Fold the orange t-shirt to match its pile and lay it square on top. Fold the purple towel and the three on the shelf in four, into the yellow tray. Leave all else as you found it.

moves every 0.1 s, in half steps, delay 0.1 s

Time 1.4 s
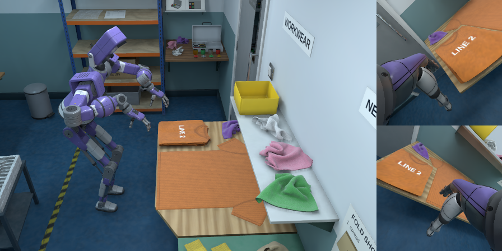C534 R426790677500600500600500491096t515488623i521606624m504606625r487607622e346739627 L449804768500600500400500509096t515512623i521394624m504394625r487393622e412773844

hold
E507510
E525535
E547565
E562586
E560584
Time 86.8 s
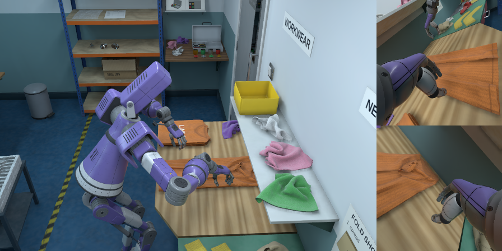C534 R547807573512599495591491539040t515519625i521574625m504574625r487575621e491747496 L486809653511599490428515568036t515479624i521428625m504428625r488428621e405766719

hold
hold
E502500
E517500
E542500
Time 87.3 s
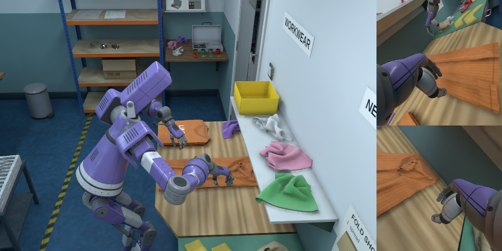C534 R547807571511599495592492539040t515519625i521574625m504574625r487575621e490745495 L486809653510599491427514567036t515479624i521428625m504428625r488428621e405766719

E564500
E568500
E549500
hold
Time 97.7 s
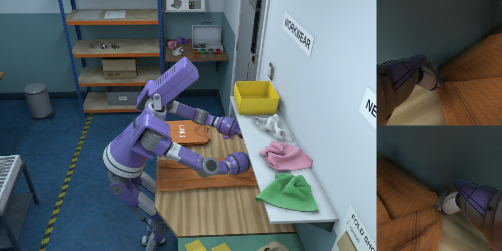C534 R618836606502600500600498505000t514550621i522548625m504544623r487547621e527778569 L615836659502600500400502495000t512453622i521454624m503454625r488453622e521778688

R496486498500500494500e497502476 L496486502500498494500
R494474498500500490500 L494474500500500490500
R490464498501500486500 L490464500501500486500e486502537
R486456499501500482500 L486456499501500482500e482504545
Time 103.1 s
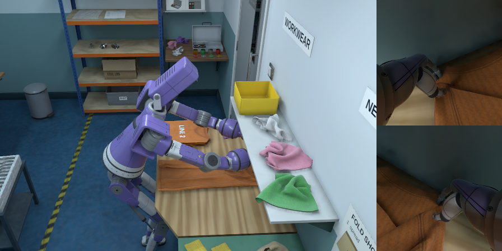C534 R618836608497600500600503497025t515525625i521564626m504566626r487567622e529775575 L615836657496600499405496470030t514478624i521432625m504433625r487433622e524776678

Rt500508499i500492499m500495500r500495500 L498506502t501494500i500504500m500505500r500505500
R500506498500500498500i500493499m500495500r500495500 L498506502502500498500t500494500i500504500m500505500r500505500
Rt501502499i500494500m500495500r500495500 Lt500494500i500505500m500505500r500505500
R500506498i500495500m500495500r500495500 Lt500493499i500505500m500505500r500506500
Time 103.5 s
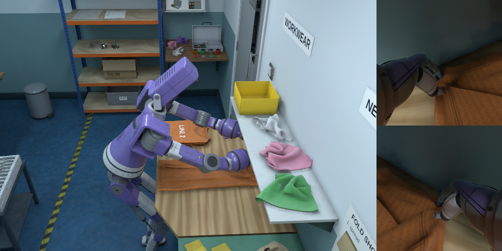C534 R618836608497600500600503497015t514529625i521556625m504561625r487561622e528776574 L614836657497600499405497470023t515475625i521436625m504438625r487438622e523777680

R498506498500500498500i500494500m500495500r500495500 L500508502500498498500t500492499i500505500m500505500r500506500
Ri500493499m500495500r500495500 L498508502t501495499i500505500m500505500r500506500
R498506498500500498500m500494499r500495500 L498508502502500498500t501498500i500506500m500505500r500506500
R500506498498500498500m500494499r500495500 L498508502i500506500m500505500r500506500
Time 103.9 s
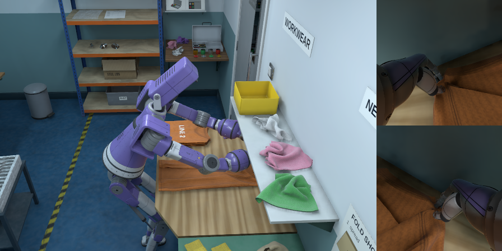C534 R617836608499600501600501497009t515528624i522550626m504554626r487554622e528777573 L614836657499600499405499469013t514472625i521442626m504445625r487446622e523777681

R498506498m500495500r500494500 L498508502500500498500i500507500m500506500r500506500
R498506500500500498500m500495500r500495500 Li500507499m500506500
Rt501511498i499494498m500498499 Li500509498
Rt503527492i498486494m500494496 Lt502480495i499512496m501505497
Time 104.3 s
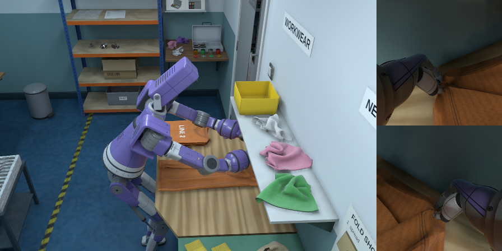C534 R617836608500600500600500497006t514527624i521547625m504549626r487548622e527778572 L614836657500600499405500469008t514472625i521447626m503451626r487453622e522778681

Rt505540482i497479488m501490493 Lt505465487i498519491m502509494
Rt506540480i497477487m501489493 Lt507455478i497524487m502513492
Rm501488493 L500508502502500500500t507457478
hold
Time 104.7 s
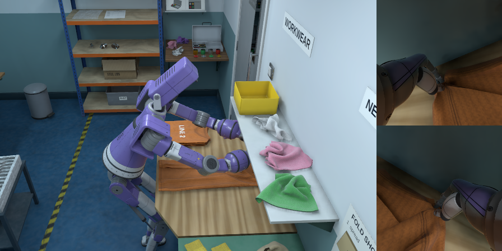C534 R617836608500600501600500497000t515533623i521547625m506550625r487547622e527778572 L614836657500600499405500469002t513467624i521452625m504450626r487453622e522778681

Rt506539480m501487493 L500508504t507457478i497523487m502516491
Rm503488494 Li497524487
Rt506539480m503488494
R500504498t506540479 L500506504
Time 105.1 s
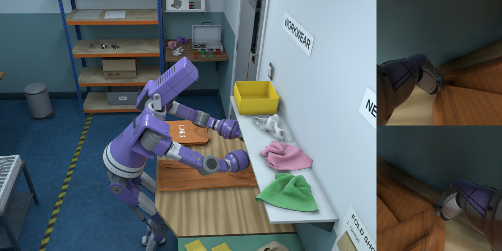C534 R617836608501600501600499497000t515534623i521548625m502548625r487547622e527778572 L614836657500600500405500470001t513467624i521452625m503449627r487454622e522778681

R498500498498500498500m503487493 L498500504500502496500t507457477
R498492498498498494500 L498494504502506494500
R496484498500498490500 L496486504502508492500
R494476498500496490500e494504464 L494478502502508490500
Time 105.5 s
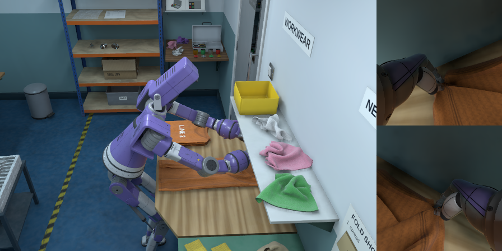C534 R617835608503600500600497498000t515534624i521548625m503548626r487547622e527779570 L614835658503600501404503472001t513467624i521452625m503449627r487454622e521779683

R490472496501496488500 L490472500503510488500e488506539
R490466496501494486500 L488466499505512486500
R484462497501494482500 L486460501505512482500
R480456497501494478500 L480456501503512478500
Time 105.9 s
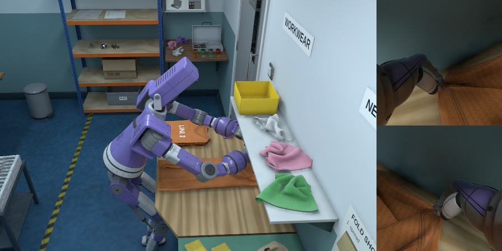C534 R616828607513599501599487501000t515534624i521548625m503548626r487547622e525780562 L612828658512599503403513479001t513467624i521452625m503450627r487454622e519781691

R468450494501492472500 L470450501503514472500
R458444494502492468500 L458446500504514468500
R448444494502492468500 L448444498504514468500i497525486
R444444491502492468500 L446442499504512468500e455508560
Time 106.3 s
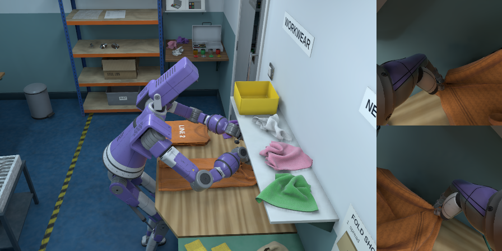C534 R609817606533594503594467506000t515535623i521548625m503548626r487547622e518784551 L606817658533594503406533489001t514467624i521452625m503449627r487453622e511784703

R444444491501494470500 L444444499503512470500
R444446493503494472500 L444446497503510472500
R446450493503496474500e464506456 L446450497501508474500
R446454491503498476500 L446452497499506476500
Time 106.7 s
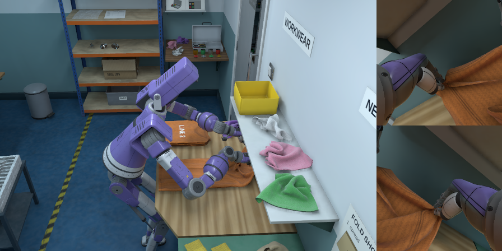C534 R598805605552585506584447509000t515535623i521548625m503548626r487547622e509787540 L595805657552585502415553497001t514466624i521452625m503449627r487453622e502786714

R448458494503498480500 L448458498499506480500
R450460494501498482500 L450460498501506482500
R454466494501498484500 L456466498501504484500e473496525
R458472494503498486500 L460472498501504484500e477496521
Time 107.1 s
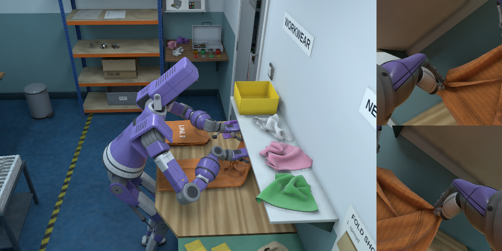C534 R587796604564576508576435510000t515535623i521548625m503548626r487547622e502788533 L584796656564576499424564501001t514466624i521451625m503449627r487453622e495787720

R466476494503498488500 L466476498501504488500
R472482497500498490500 L470484497500504490500
R484488499 L484488499
R496498500500500498500
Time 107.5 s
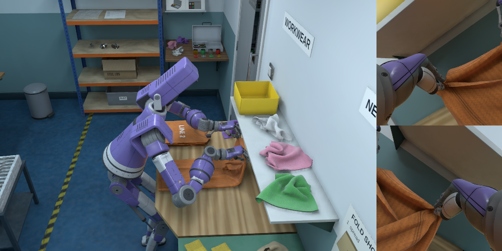C534 R581791603570571510570429510000t515535623i521548625m503548626r487547622e497789529 L578791656571571497429571503001t514466624i521451625m503449627r487453622e491787724

R502502500
hold
hold
hold
R500500500
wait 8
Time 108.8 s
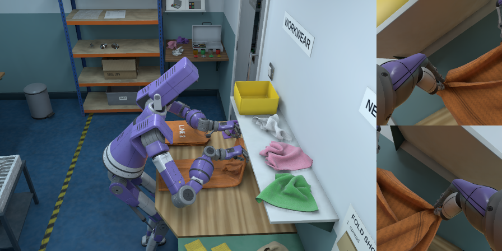C534 R581791603570571510570429510000t515535623i521548625m503548626r487547622e497789529 L578791656571571497429571503001t514466624i521451625m503449627r487453622e490787724

B498500500
B491500500
B480499500
B468499500
B457498500
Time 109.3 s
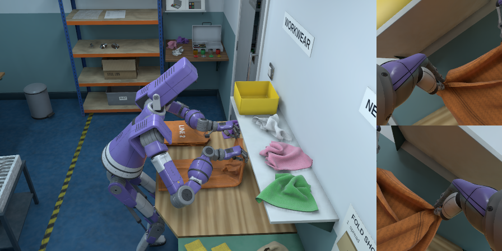C534 R578791603570571510570429510000t515535623i521548625m503548626r487547622e493789528 L575791656570571497429571503001t514466624i521451625m503449627r487453622e487787724

B448498500
B441498500
B435498500
L496498500 B432498500
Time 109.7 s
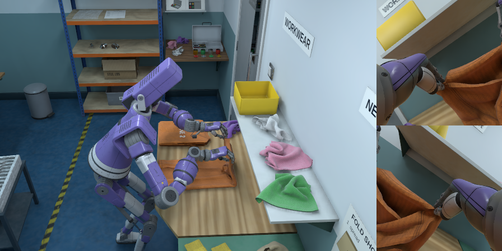C534 R558791601570571510570429510000t515535623i521548625m503548626r487547622e473789527 L554791654571571497429571503001t514466624i521451625m503449627r487453622e466787722

B432498500
B431498500
B435497501
B441498501
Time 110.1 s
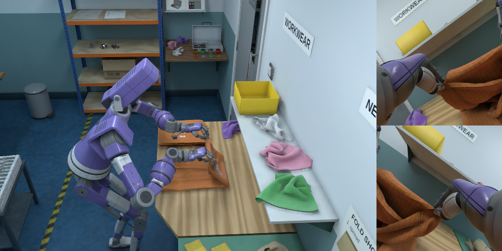C534 R529791599570571510570429510000t515535623i521548625m503548626r487547622e444789525 L525791652571571497429571503001t514466624i521451625m503449627r487453622e438787720

B449498500
B457499500
B468499500
B479499500
